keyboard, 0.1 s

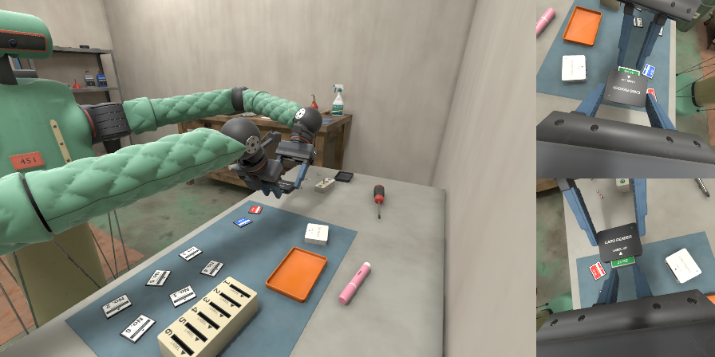R 7 297 630, 33 82 47, 84 -3 -54, 26. L 45 291 692, -37 73 -57, -84 -1 54, 69. Camera 393, -1 38 93, 100 1 0

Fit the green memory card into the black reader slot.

R> a2 s4 L> x10
